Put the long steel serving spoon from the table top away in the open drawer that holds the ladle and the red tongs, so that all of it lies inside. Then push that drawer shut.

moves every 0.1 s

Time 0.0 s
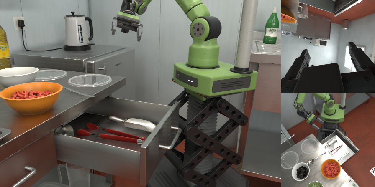C518 R489520501502545411596525514094e531456562

R501499500500500500460
R497502498503499502460
R490506494509496505460
R482510489516494508500
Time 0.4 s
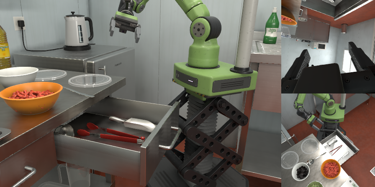C518 R486522500503552414594528520094e530455560

R476514485521492511500
R472516483524491513500
R469516483525490514500
R468516483526490515460
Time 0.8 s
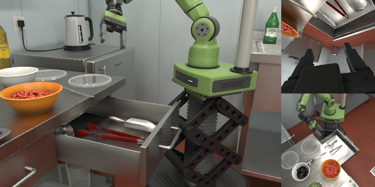C518 R474529493502577436584533542067e525452546

R468516484526490515470
R467516484527490515500
R466515485527490515500
R466514484527490515500
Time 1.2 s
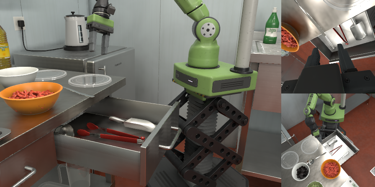C518 R460536486491594467569529566044e521452526

R466514485527490514500
R466513485527489514500
R466513485527489515500
R468511486525490514500
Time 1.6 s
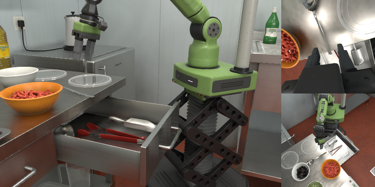C518 R446541479475597500554514583044e518459504

R472509487522492513500
R477506491517493510500
R483504493513495508500
R490502498508497505500
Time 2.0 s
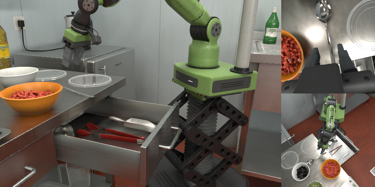C518 R437544475463591518545501589044e517469488

hold
hold
hold
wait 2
R501499502
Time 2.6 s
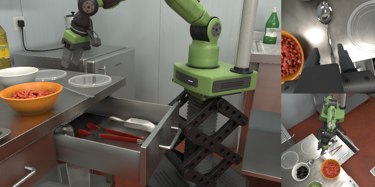C518 R437544475461590519544500590044e517471486

hold
hold
hold
R495509504
R490521507
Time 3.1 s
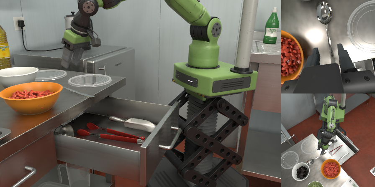C518 R436545475461590519544500590044e517471486

R486532509
R485535509
R487532509
R488528508
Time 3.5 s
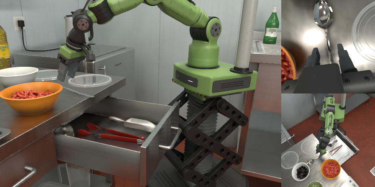C518 R430559478462590519545500590044e510481486

R491522506
R493517505
R495512504
R496509503
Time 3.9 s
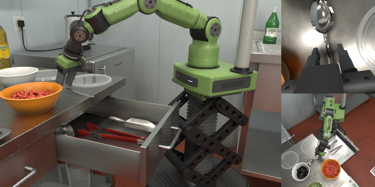C518 R427567480462590519545500590044e506487487

R498505502
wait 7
R501498501500500500460
R501498501500500500460
R501498501500500500460
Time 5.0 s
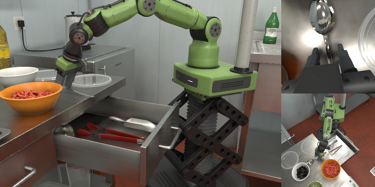C518 R426569481461590519544500590044e506489487

hold
R500499501500500500463
hold
R501499501
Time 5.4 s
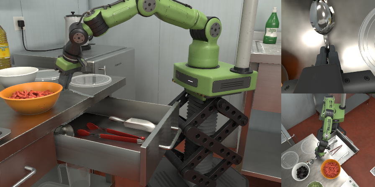C518 R426569480461590519544500590009e506489487

hold
R504492499
R509480497
R515467493
